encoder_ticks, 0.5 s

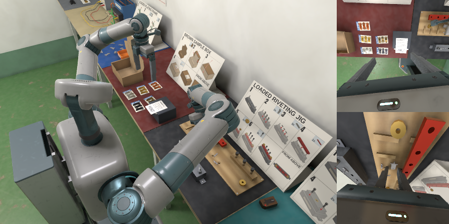R joints 103 -12 -118 74 -74 100 -10, 573 31 845, -1 -57 -82, 100 -3 1, 32. L joints 120 71 -84 118 116 -115 63, 424 411 1092, 0 0 -100, 16 -99 0, 128. Torso joints 595. Base. Camera 28 -600 1804, 33 66 -68, 87 -49 -4
3218,1913,710,2888,1203,3181,1939,32,3409,2851,1096,3389,3371,744,2765,128,595,0,0,2048

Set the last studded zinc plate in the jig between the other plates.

3231,1895,724,2861,1217,3201,1927,32,3409,2851,1096,3389,3371,744,2765,128,595,0,0,2048
